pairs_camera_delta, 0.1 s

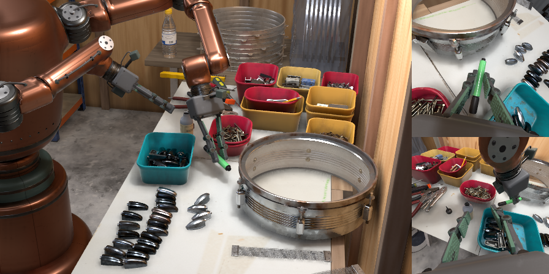R -127 -99 1837, 79 50 36, 30 19 -93, 60. L 39 52 1752, 26 96 -5, -88 22 -42, 17. Camera 941, 0 -88 -47

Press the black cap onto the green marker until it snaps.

R: position x=-10 y=+12 z=+37 rotation rx=+12.3 ry=+4.5 rz=+3.7 | L: position x=+0 y=+28 z=+17 rotation rx=-1.3 ry=+0.4 rz=-0.7 grip=-17
